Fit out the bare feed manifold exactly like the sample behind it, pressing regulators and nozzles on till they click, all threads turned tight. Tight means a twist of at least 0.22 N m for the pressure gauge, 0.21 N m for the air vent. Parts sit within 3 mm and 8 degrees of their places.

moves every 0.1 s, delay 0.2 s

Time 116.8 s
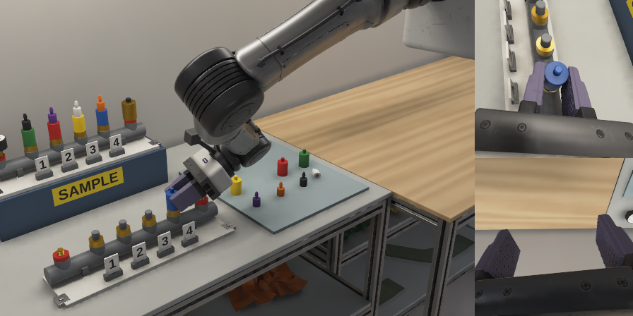C526 R573598635500600500434500425094e643558677 L463649503421551465459500591023e489576455

hold
hold
hold
L500500500500500500517
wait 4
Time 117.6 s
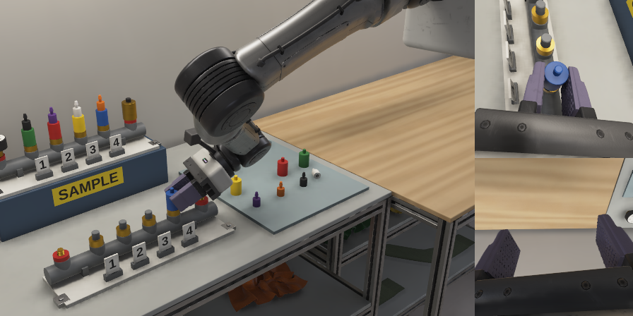C526 R573598635500600500434500425094e643558677 L463649503421551465459500591023e489576455

hold
L500494500
L500480500
L502467502500500499500
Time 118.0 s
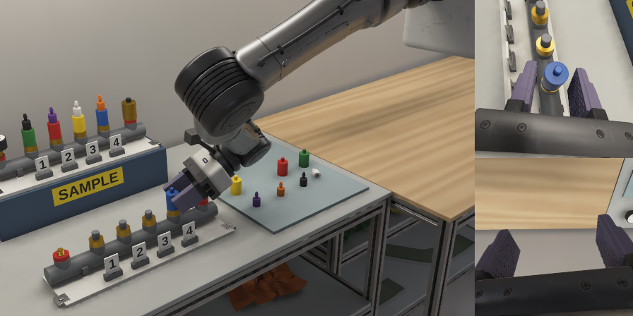C526 R573598635500600500434500425094e643558677 L463649503421551465459500591040e489576455

L508459508501499497500
L517461517503498494500
L527472528505497490500
L534484535506496487500
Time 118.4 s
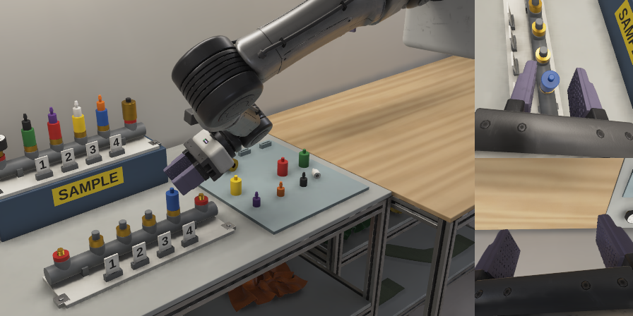C526 R573598635500600500434500425094e643558677 L465637504423552465458500591040e489571452

L538492539507496485500
L540496540508496485500
L540500540508496485500e494520533
L540503539508496485500
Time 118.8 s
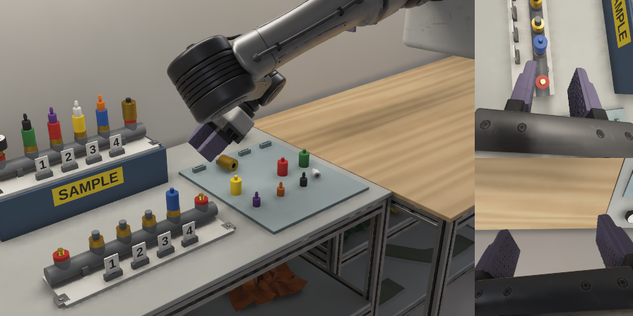C526 R573598635500600500434500425094e643558677 L478629518435568466454500589040e486573458

L539505540508496486500e497519537
L540507540508495486500e495513540
L540509541509495485500e492504543
L539511540509496485500e491498542
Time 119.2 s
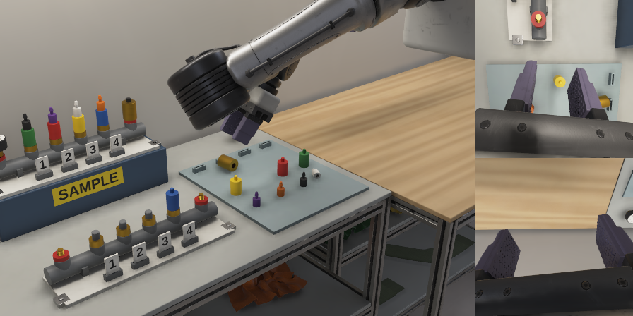C526 R573598635500600500434500425094e642558677 L494629534453584472449500586040e484582472

L538512539509496486500e495500540
L539514539509496487500e503510535
L539517539510496487500e510519529
L537520538510496487500
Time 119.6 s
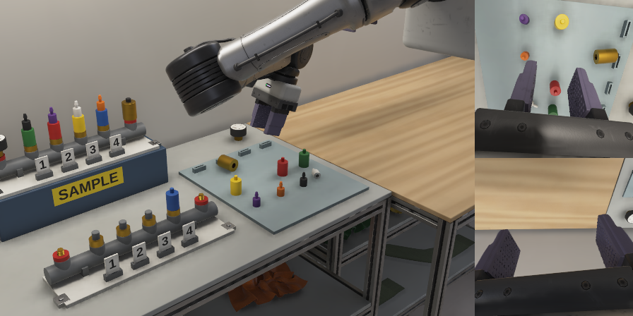C526 R573598635500600500434500425094e642558677 L511633551473594481444500583040e481583490

L534523535509496488500
L529524530508497490500
L523525523506498492500
L515524516505499495500
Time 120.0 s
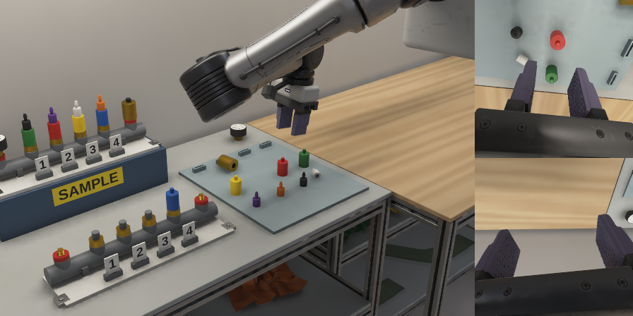C526 R573598635500600500434500425094e643558677 L527641567491599493439500579040e487592502

L508521508503499497500
L503515503
L500508501
hold
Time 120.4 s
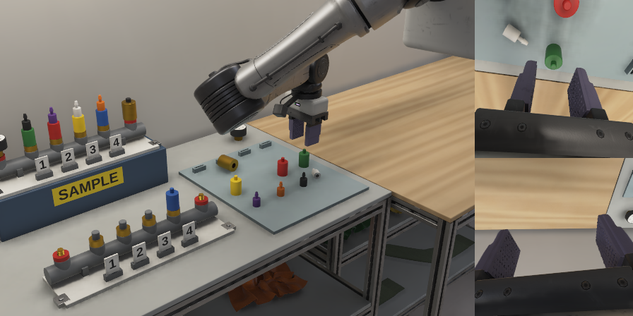C526 R573598635500600500434500425094e642558677 L534651575500600499437500577040e492598505

L500500500
hold
L500503500
L500512500
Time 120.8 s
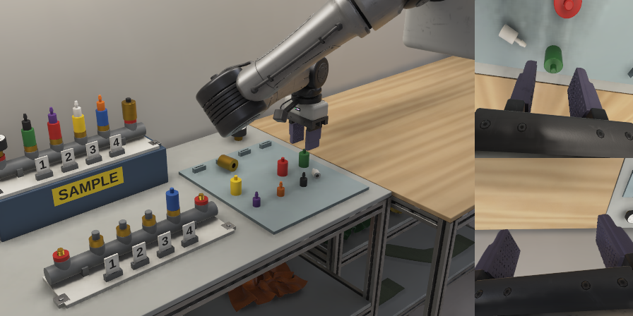C526 R573598635500600500434500425094e643558677 L534653575500600500437500577040e492599505

L500520500
L501523500
L501521500
L500516500
